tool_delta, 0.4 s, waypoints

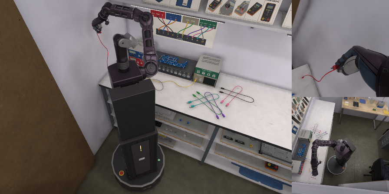R -361 781 1300, -1 97 23, -100 0 -2, 1, tips 5 31 104, 18 44 106, 3 46 109, -11 39 103, -24 40 91. Base. Camera 2125, -2 76 65, 100 3 0

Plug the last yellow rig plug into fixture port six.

R547458566498507492499t510527488i497481492m501486492r500501500l500500500 B500500500
